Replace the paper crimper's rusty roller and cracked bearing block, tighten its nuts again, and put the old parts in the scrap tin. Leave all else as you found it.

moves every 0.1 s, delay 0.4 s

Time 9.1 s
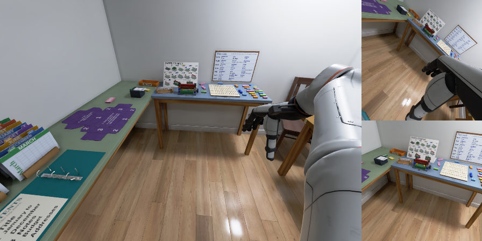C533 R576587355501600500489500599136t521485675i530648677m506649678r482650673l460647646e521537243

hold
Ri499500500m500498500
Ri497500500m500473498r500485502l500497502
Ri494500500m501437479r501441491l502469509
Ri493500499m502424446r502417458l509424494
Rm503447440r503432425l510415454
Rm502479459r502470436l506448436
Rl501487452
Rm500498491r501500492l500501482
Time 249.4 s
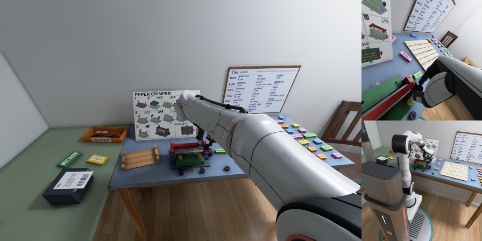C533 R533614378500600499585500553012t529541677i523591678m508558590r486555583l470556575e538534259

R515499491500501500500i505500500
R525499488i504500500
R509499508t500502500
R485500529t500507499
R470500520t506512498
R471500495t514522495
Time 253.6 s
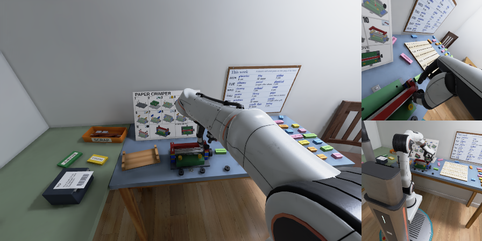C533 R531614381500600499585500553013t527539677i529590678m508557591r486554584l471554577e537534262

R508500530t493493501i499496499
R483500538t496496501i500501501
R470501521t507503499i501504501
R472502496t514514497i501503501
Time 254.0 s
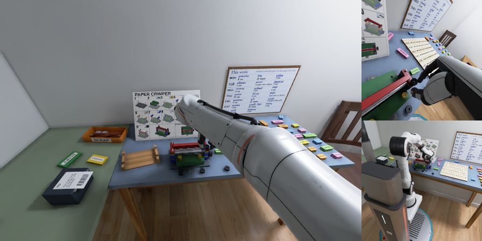C533 R538614372500600501585500553007t534546676i530591678m508557591r486554584l471554577e539534252

R494499484t510511497
R517499485t508509498
R518500491t500502500
Rt495495502
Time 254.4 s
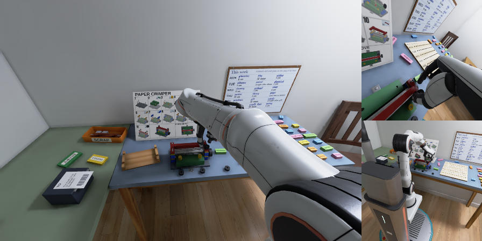C533 R531615381500600499585500553014t527539677i530590678m508557591r486554584l471554577e537534262

Rt486490502
Rt482487502
R503499499t492494501
R514499494t503502500
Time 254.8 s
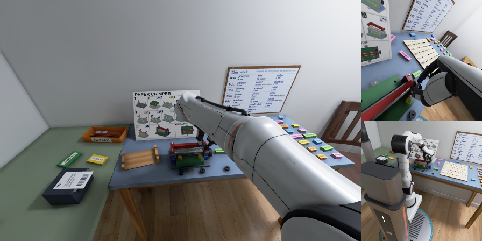C533 R534614376500600500585500553007t537546676i530591678m508557591r486554584l471554577e538534257

R521500493t508505499
R506500512t506504499
R483500531t503502500
R470500519t511508499
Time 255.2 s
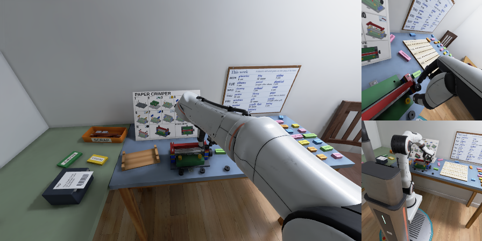C533 R535614376500600500585500553018t521535678i530591678m508557591r486554584l471554577e539534255

R471501494t518520496
R493499470
R516499462t509509497i500494498
R529499480t497498501i499488497
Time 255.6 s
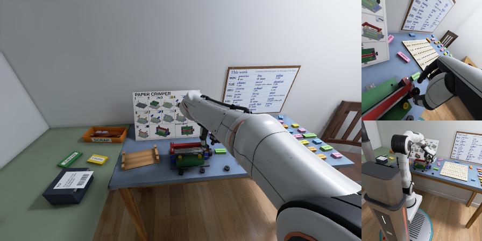C533 R532615381500600499585500553015t527538678i530591678m508557591r486554584l471554577e537534262

R528500506t492492503i498482495
R507500531t491491503i499496499
R483500539t490492501i500505501
R470501522i501508502
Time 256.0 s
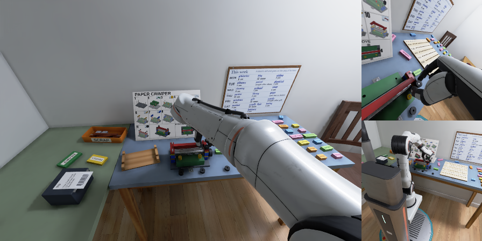C533 R536615371500600501585499553002t538550674i530590678m508557591r486554584l471554577e540535251

R471500494t509510497i501505502
R493499469t506506498
R517499461t504504500
R531500478t500500501i498495499
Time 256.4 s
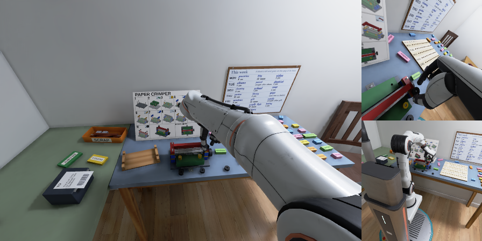C533 R534615382500600499585500553017t523534678i529588677m508557591r486554584l471554577e537534263

R528500506i497486496
R508500531i499496498
R483501538i500501500
R470500520t508505499i501505501
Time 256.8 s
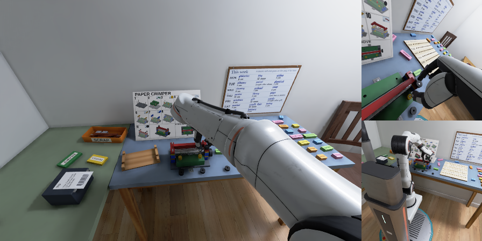C533 R536615371500600501585499553013t529541677i530592679m508557591r486554584l471554577e540535251

R471501495t514517497i501503501
R493499470
R517499462t506508498
R531500479t497498501
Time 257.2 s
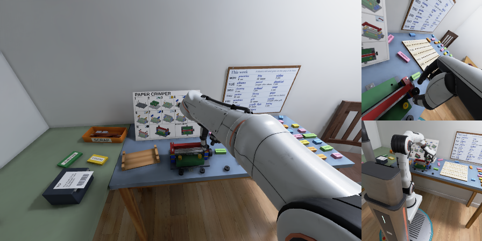C533 R534615382500600499585500553017t526535678i529589677m508557591r486554584l471554577e537534263

R528500506t494493501i498487497
R507500530t494493501i499496499
R483500538t496495501i500501501
R469501521
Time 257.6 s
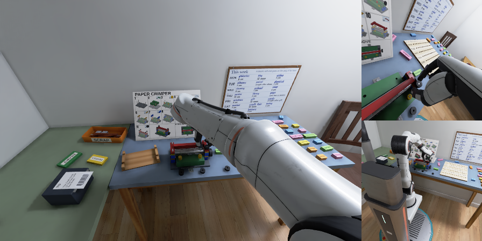C533 R534615371500600501585499553006t536548675i530594678m508557591r486554584l471554577e540535251

R472501494t512514499
R493499469t509511498i500501500
R516499460t504506499i500494498
R529499480t497498500i500490497
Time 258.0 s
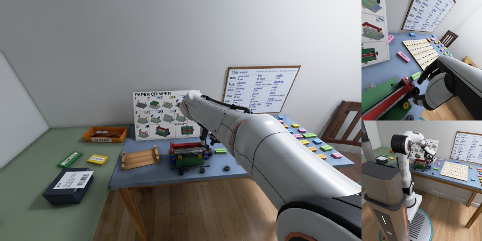C533 R534615382500600499585500553017t526535678i529590678m508557591r486554584l471554577e537534263

R528500506t495495501i499486496
R508500531t496495501
R483500539
R470500521t508502499
